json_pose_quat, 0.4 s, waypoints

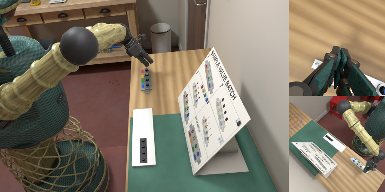R 616 274 71, 51 16 -85, 30 -95 0, 2. Base. Camera 839 -838 766, -18 75 -64, 98 15 -10
{"arm": {"position": [0.616, 0.274, 0.071], "rotation": [0.041, -0.950, -0.147, -0.273], "gripper": 0.002}, "base": [0.000, 0.000, 0.000]}

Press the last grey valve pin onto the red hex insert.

{"arm": {"position": [0.615, 0.274, 0.068], "gripper": 0.000}}
